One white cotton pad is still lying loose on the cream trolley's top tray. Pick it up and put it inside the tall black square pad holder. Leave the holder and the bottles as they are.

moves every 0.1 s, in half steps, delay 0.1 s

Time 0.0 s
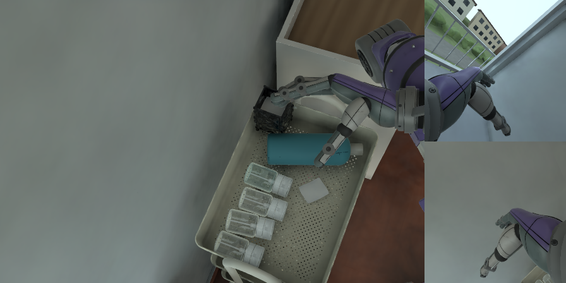C567 R511674324415525454453501588096t515488623i521606624m504606625r487607622e555713377 L506715216412514545544493590096t515512623i521394624m504394625r487393622e573767176

hold
R500496500 L500496500e499504512
R502488501e502488501 L500488500e498512535
R502476501e504476501 L502476501e498508552
R502464501e506464502 L502462501e499498558
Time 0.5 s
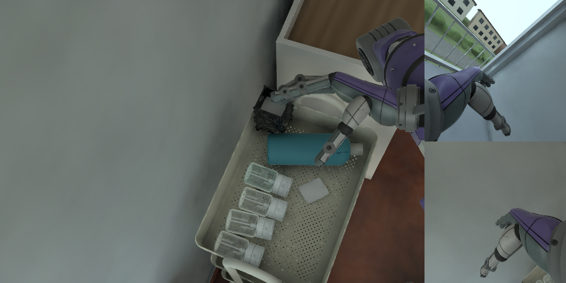C567 R511673324415525454453501588096t515488623i521606624m504606625r487607622e556712377 L506713216412514545544493589096t515512623i521394624m504394625r487393622e573768179

R502454501499500502500e509454504 L502452501499500502500e499484558
R503446500e517446504 L500444500e493474556
R503444500e518442505 L500444500e493468551
R502448501e514446505 L500448500e496464544
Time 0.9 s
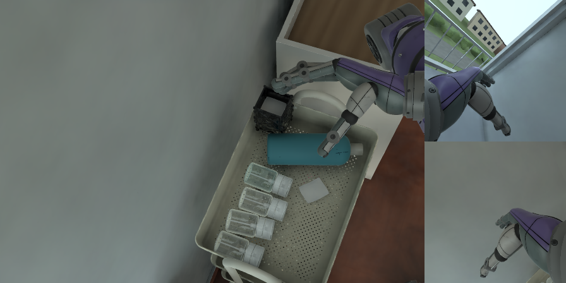C567 R512662324414524454453501588096t515488623i521606624m504606625r487607622e558703378 L506702216412514545544494589096t515512623i521394624m504394625r487393622e572765191

R502452501e510454502 L500454500e502466536
R500456500e508456503 L500454500e507464529
R502454501e509452504 L502452501e507460529
R502456501e508454503 L502454501e509462528
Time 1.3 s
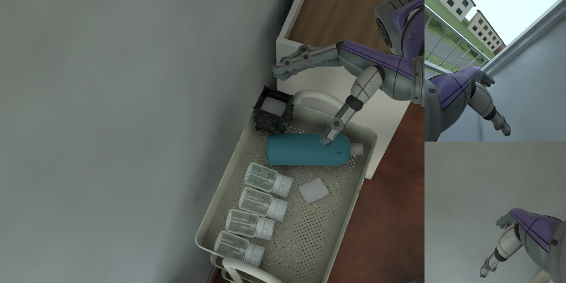C567 R512652324415524454453501588096t515488623i521606624m504606625r487607622e561690379 L506691216412514545544494589096t515512623i521394624m504394625r487393622e572756200

R502450501e512448504 L502448501500500503500e507458532
R501456498499500502500e509454504 L500456500e511462527
R503458500e509458504 L500458500e513462524
R502458501e511456505 L500458500e516460526
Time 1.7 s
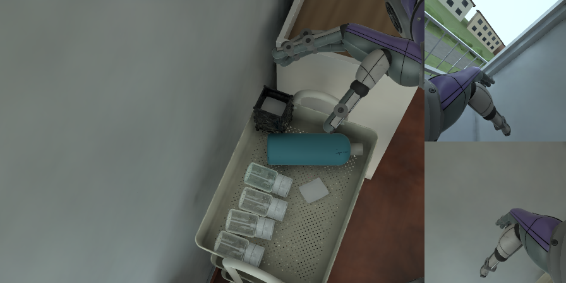C567 R512642324414523454453501588096t515488623i521606624m504606625r487607622e563680379 L506681216412513545545494589096t515512623i521394624m504394625r487393622e574747205

R502456501e515452506 L502456501e515456530
R502458501e515452506 L502458501e518458530
R500458500e517450507 L501458498e520456531
R500460500e517452507 L500462500e523458533
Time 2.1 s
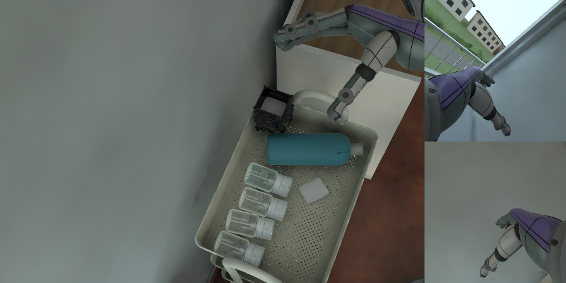C567 R513633324414523454453501588096t515488623i521606624m504606625r487607622e567670381 L507672216412513545545494589096t515512623i521394624m504394625r487393622e577739212

R498462499e523448509 L500464500e524458539
R497470498501500498500e523452509 L498472499e530462541
R494482498e519462508 L496484499500498497500e535468541
R492496497501500498500e509480504 L494500498501498496500e524484539
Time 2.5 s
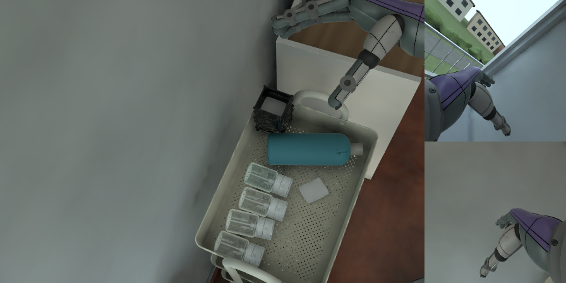C567 R512627324414524454453501588096t515488623i521606624m504606625r487607622e570662382 L506666216412513545545494589096t515512623i521394624m504394625r487393622e581732218

R492502497501500498500e503492502 L496506499e511496527
hold
hold
hold
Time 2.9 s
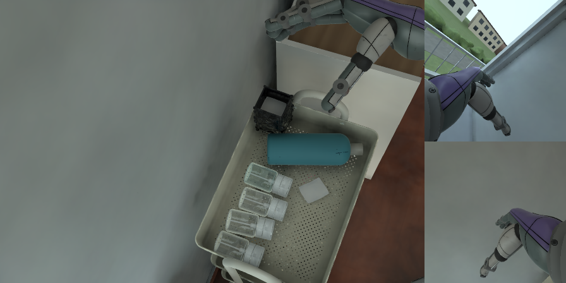C567 R511628324415526454453501588096t515488623i521606624m504606625r487607622e571659383 L505668216412515544544493590096t515512623i521394624m504394625r487393622e585731223

hold
Rm500497500 L500498500
Ri498500500m500480498r500487501
Ri496500500m500453483r500460494
Ri495500500m502443459r502439468
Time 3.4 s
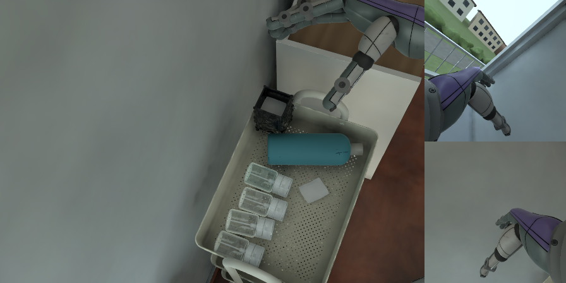C567 R511627324415525454453501588096t515488623i521606624m504601625r488604622e572659383 L505668216412515544544493590096t515512623i521394624m504394625r487393622e585730223

Rm502459454r503448451
Ri498500500m502483466r503474452
hold
Rm500500495r500500490
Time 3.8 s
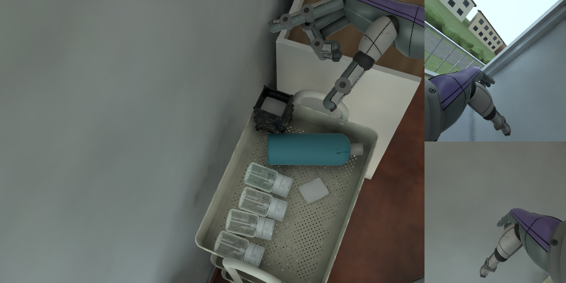C567 R511627324415525454453501588071t515488623i516604624m506544577r490540572e572659383 L506668216412515544544493590096t515512623i521394624m504394625r487393622e585730223

Rr500500497
R496506495503498500500
R486516488509494497500t500501500i500499500
R472530478516490494500
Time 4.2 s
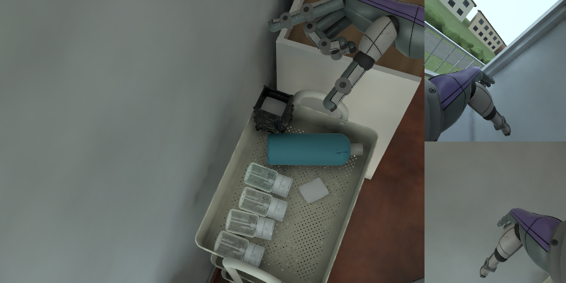C567 R511627323415526454453500588072t515488623i516605624m506544574r490540566e571659383 L506667216412515544544493590096t515512623i521394624m504394625r487393622e585730223

R460542470522486493500
R455554464527482492500t500501500i500499500
R451562461531480490500t500504501i500496501
R451570461531478490500t500501501i500500501
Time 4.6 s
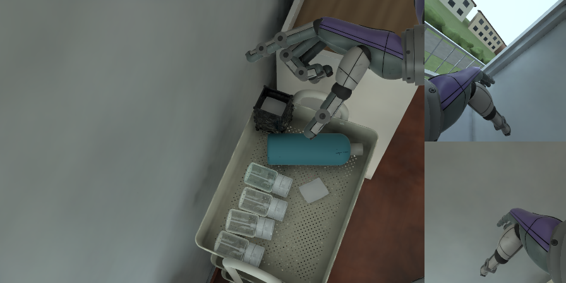C567 R504636317421537451444490582070t515489623i516604624m506544574r490540566e569662382 L506667216412515544544493590096t515512623i521394624m504394625r487393622e585730223

R456574465531480490500t500503501i499497501
R461580468531480490500t500499500i500501500
R465584470533478491500t500502501i500498501
R469590474533478491500t500499500i500501500
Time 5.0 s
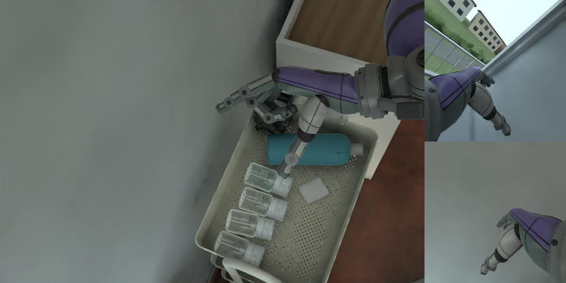C567 R494655309433556451430475567067t515491624i515602625m506544574r490540566e563671380 L506667216412515544544493590096t515512623i521394624m504394625r487393622e585730223

R475594480533480491500t500501500i500499500
R481598485531480490500
R486598488531480490500t500501500e509550497
R490604493532480488500
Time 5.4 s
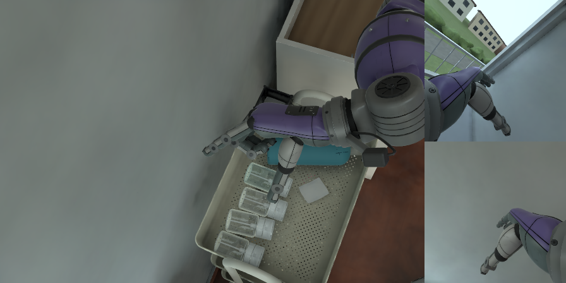C567 R490672305443569455421467551065t515492624i515601625m506544574r490540566e560683377 L505667216412515544544493590096t515512623i521394624m504394625r487393622e585730223

R495604497531480490500t500501500i500499500
R500610500531480490500
R505608503533480491500t500502500e531534505
R511610508534480490500e535526510
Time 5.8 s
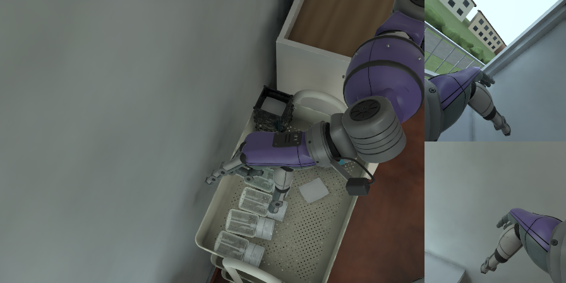C567 R489697305455583467411464528064t515493624i515600625m506544574r490540566e566694377 L506667216412515544544493590096t515512623i521394624m504394625r487393622e584730223

R518606513531480490500i500499500e539524510
R523608516530480489500t500501500e540524509
R526602518528482491500i500498500e540518509
R533602523530482492500e542512510
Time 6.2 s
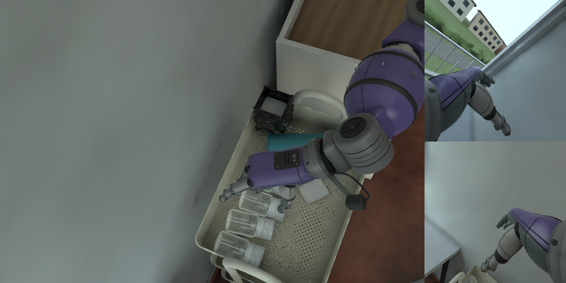C567 R493720308465592481406466507061t515495624i516599625m506544574r490540566e574699379 L506667216412515544544493590096t515512623i521394624m504394625r487393622e584730223

R538602526530480492500t500501500
R540600530528482491500
R543594532528482491500t500502500i500499500
R549594534528482491500e540496509
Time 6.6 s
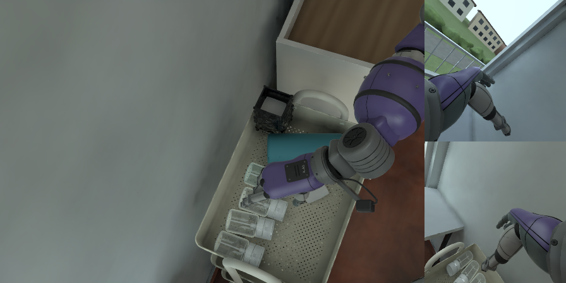C567 R500739314471596495405471490060t515496624i516598625m506544574r490540566e582701381 L506667216412515544544493590096t515512623i521394624m504394625r487393622e584730223

R554592538527484489500i499498500e542494510
R557586540526484491500e543494508
R561584542526484491500t500501500e543494508
R565580543526484491500
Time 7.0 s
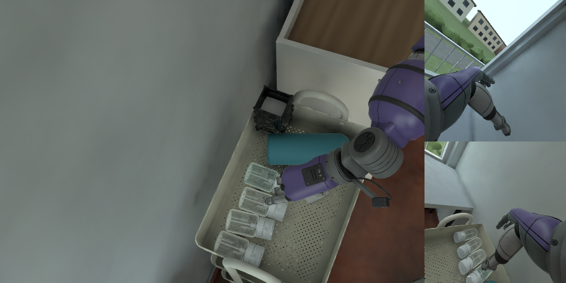C567 R513760323478597512406482471057t515497624i515596625m506544574r490540566e593700383 L506668216412515544544493590096t515512623i521394624m504394625r487393622e585730223

R568576545525486493500t499502500i500499500
R568574545522486493500
R571578545522486493500
R556578534516490494500e536512494
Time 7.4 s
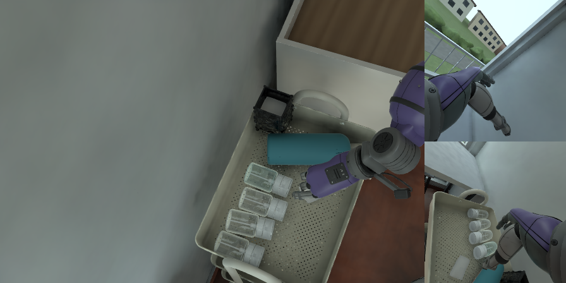C567 R525774332480595525409491460055t515499624i515595625m506544574r490540566e601700383 L506667216412515544544493590096t515512623i521394624m504394625r487393622e584730223

R542582524511494495500
R522572513
R513552506
R506530502500500500500
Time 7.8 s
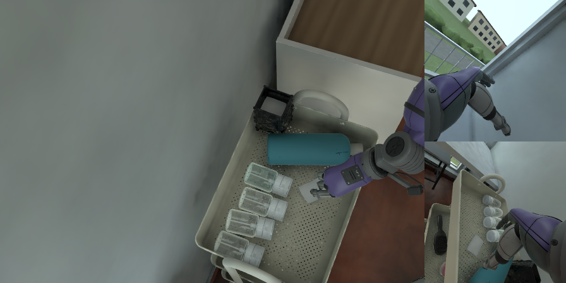C567 R534790338481593532411498455055t515499624i515595625m506544574r490540566e608705381 L506667216412515544544493590096t515512623i521394624m504394625r487393622e584730223

hold
R500502500
hold
Rt500502500i500497500
R496508502t500505500i500494500
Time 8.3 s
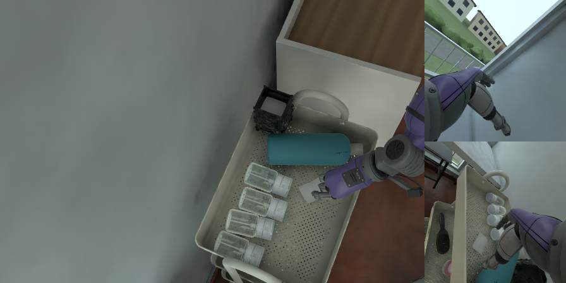C567 R535793338481593532411498455055t515499624i515595625m506544574r490540566e609708379 L506667216412515544544493590096t515512623i521394624m504394625r487393622e584730223

R489520505t500505500
R481536506t500505501i500494501r500500499
R473550508t500502500i500499500r499500500
R470556508500502500500r499500500
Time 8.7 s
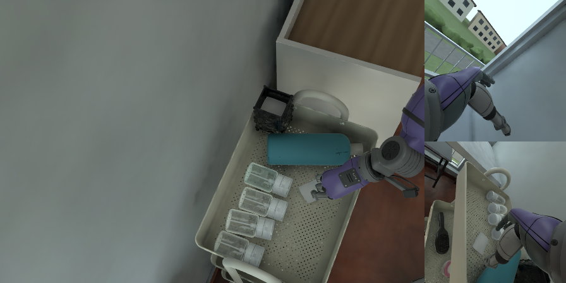C567 R532799339481593532411498455046t515505625i515588625m506544574r490540566e607713376 L506667216412515544544493590096t515512623i521394624m504394625r487393622e584730223

R473554508i500501500r500500501
R481544506r501500500
R488534504
R493526503
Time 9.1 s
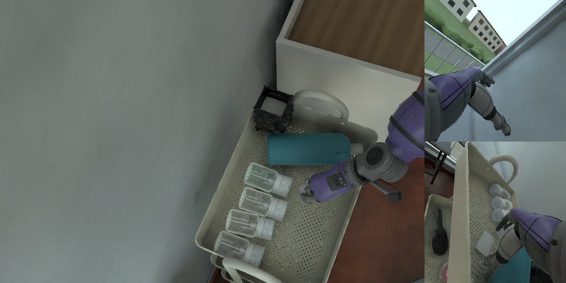C567 R527809341482593532410498456046t515505624i515589625m506544574r490540566e605720372 L506667216412515544544493590096t515512623i521394624m504394625r487393622e584730223

R496520502
R499520502
R499518502
R499514502
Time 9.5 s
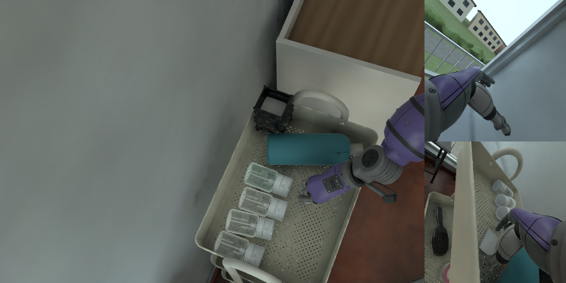C567 R526813341482593532410498456046t515505624i515588625m506544574r490540566e605722370 L506667216412515544544493590096t515512623i521394624m504394625r487393622e584730223

hold
Rt501501500
Rt501502500
Rt501506500i500496500
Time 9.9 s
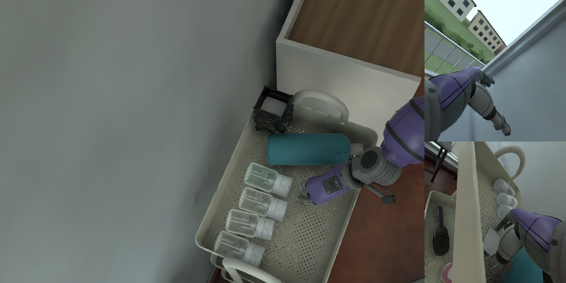C567 R526815341482593532410498456046t514505624i515588625m506544574r490540566e605723369 L506667216412515544544493590096t515512623i521394624m504394625r487393622e584730223

hold
Ri500496500
Rt501506501i500495500
R500502500
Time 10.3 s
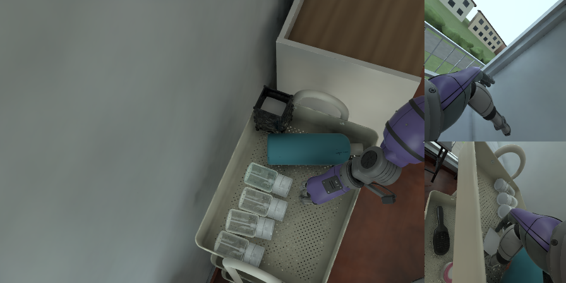C567 R526815341482593533410498456042t513507624i515584626m506544574r490540566e605723369 L506667216412515544544493590096t515512623i521394624m504394625r487393622e584730223

Ri500495500
Rt502504500i500495500
Rt502503500i500495500
Ri500495500
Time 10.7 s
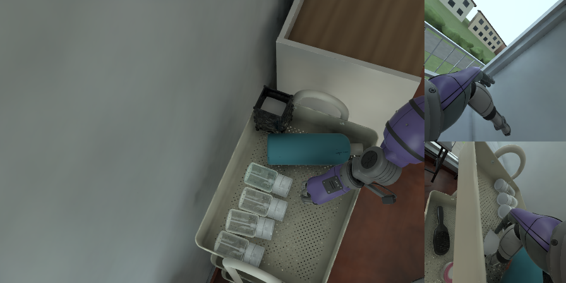C567 R526815341482593533410498456038t513508624i515579626m506544574r490540566e605723369 L506667216412515544544493590096t515512623i521394624m504394625r487393622e584730223

Rt502504500i500494500
hold
Rt502505500i500494500
Rt502505500i500494500
Rt502505500i500494500
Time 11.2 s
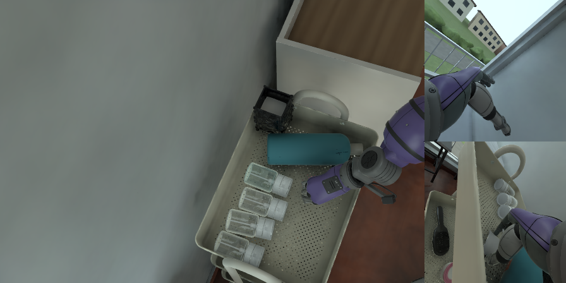C567 R526815341482593532410498456034t513510624i515574626m506544574r490540566e605723369 L506667216412515544544493590096t515512623i521394624m504394625r487393622e584730223

Rt502506500i500493500
Rt502506500i500493499
Rt502506500i501492499
Rt502506500i501493499
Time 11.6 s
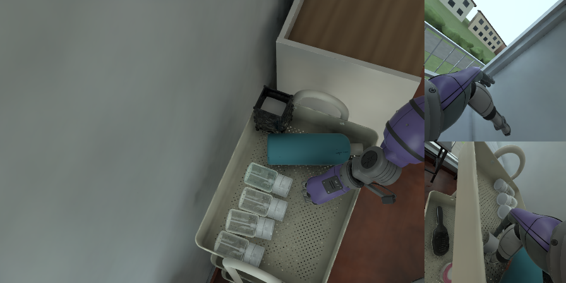C567 R526815341482593532410498456027t513514624i515568626m506544574r490540566e605723369 L506667216412515544544493590096t515512623i521394624m504394625r487393622e584730223

Rt502506500
Rt502506500i500496500
Rt502506500i500496500
Rt502506500
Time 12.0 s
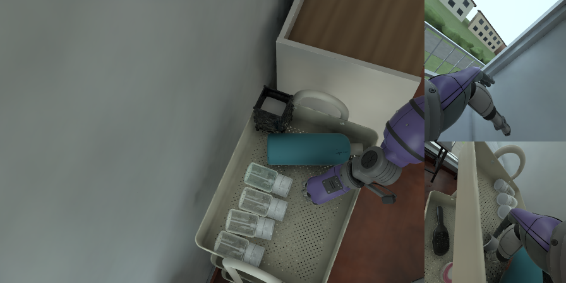C567 R526814341482593532410498456019t513518624i515561625m506544574r490540566e605723369 L506667216412515544544493590096t515512623i521394624m504394625r487393622e584730223

Rt502506500i501495500
Rt502506500i501495500
Rt502507500i501495500
Rt501506500i501494500
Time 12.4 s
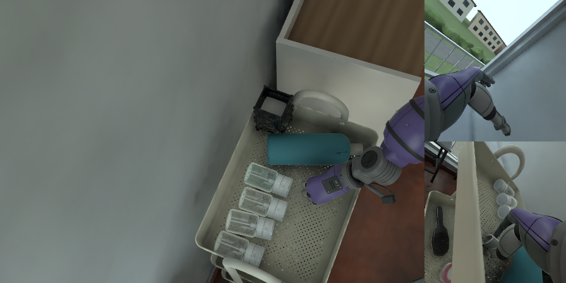C567 R526814341481593532410497456012t514523624i516558626m506544574r490540566e605723369 L506667216412515544544493590096t515512623i521394624m504394625r487393622e584730223

Rt501506500i501493499
Rt501506500i501492499
Rt500506500i501492498
Rt501506500
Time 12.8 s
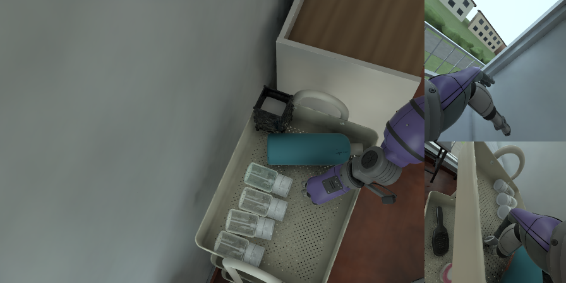C567 R526814341482593532410498456002t514530625i517550625m506544574r490540566e605723369 L506667216412515544544493590096t515512623i521394624m504394625r487393622e584730223

Rt501507500
Rt502507500
Rt502508500
Rt502509499
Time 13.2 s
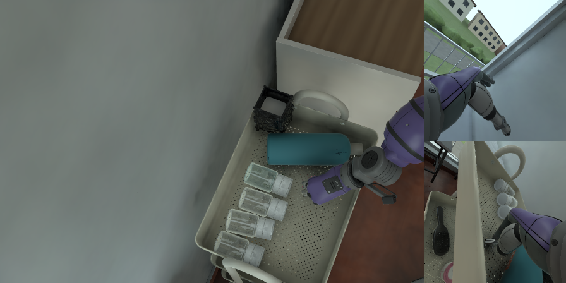C567 R526814341482593532410498456000t513533625i517549625m506544574r490540566e605723369 L506667216412514544544493590096t515512623i521394624m504394625r487393622e584730223

Rt502510499
Rt502511499
Ri500498500
Rt503512496i501492497m500500499r500500499
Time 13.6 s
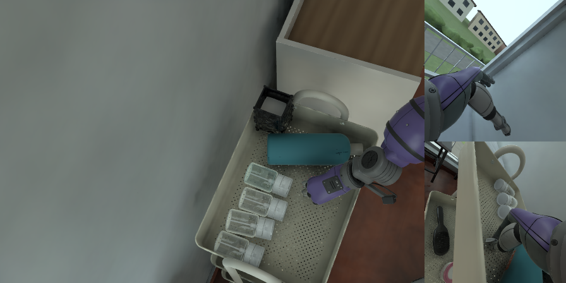C567 R526814341482593533410498456000t512536626i517551625m506544574r490540566e605723369 L506667216412514544544493590096t515512623i521394624m504394625r487393622e584730223

Rt505517494i503486495m500500497r500500497
Rt505521493i503482493
Rt505522493m500500497r500500497
Rm501500497r500500497
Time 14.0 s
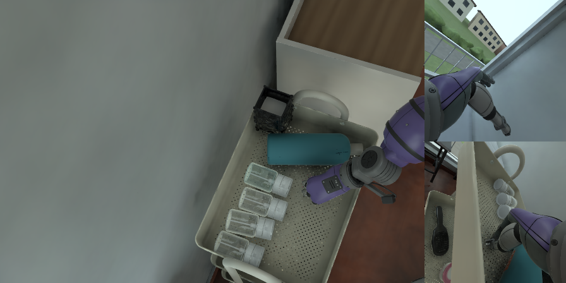C567 R526814341482593532410498456000t512537626i519548625m506544571r490540563e605723369 L506667216412515544544493590096t515512623i521394624m504394625r487393622e584730223

Rm501500497
Rm500500497r500500497
Rm500500497r500500497
R502492501m500500497
R500476503500502500500m500500497r500501497e493480517
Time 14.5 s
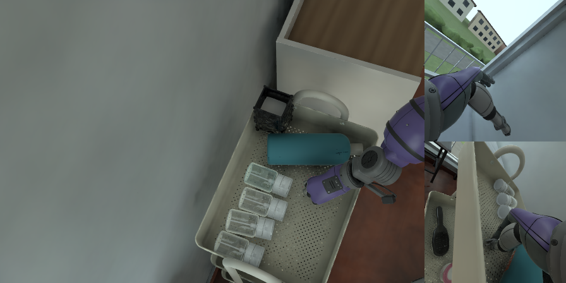C567 R526814341481593532410497456000t512537626i518548625m506544567r490540559e605723369 L506667216412515544544493590096t515512623i521394624m504394625r487393622e584730223

R497458505500504500500t505518495i501487495m500500497
R496450509497506500500t504513496i500492497
R491434516496512502500m500501499r499502500
R488420524493520503500m500501501
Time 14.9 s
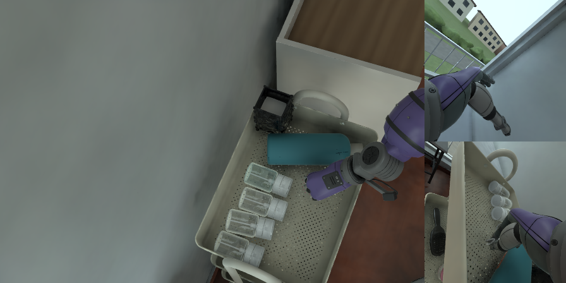C567 R526806342482593532409497459000t511537626i518550625m506544564r490541557e604715375 L506667216412515544544493590096t515512623i521394624m504394625r487393622e584730223

R485408529491524503500t505514496i501490496m500500501
R484400533489526505500t505516496i502489496
R481404538491528506500t505517495i502487495m500500499
R478412546491530506500t505518494i502485494r500500499e510452521
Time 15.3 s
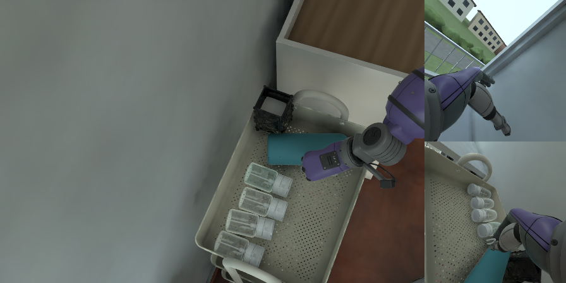C567 R523786348485595528403492475000t511538625i518550625m506544564r489543557e606704381 L506667216412514544544493590096t515512623i521394624m504394625r487393622e584730223

R470434560488532506500t505519493i502484493e505466513
R466464574487534505500t505521493i502483493m500500499e503482507
R462484583488536506500t505519494i501484493e502498501
R461486585488536506500t506515496i502488496
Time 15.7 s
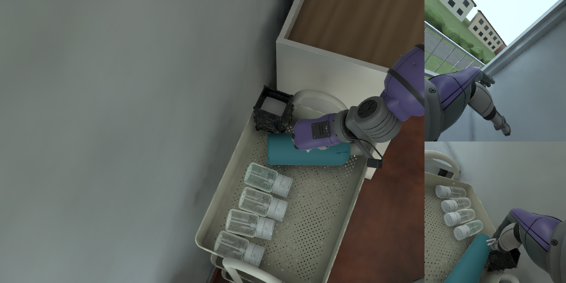C567 R517775361487597523401487499000t510538625i517549625m506545563r489543556e607699383 L506667216412514544544493590096t515512623i521394624m504394625r487393622e584730223

R461488585488536506500t506513496i501490496
R460486582488534506500t505512497i499492497m500500501
R462488579488532506500r500500501
R468490570488530506500m500500502e477500501
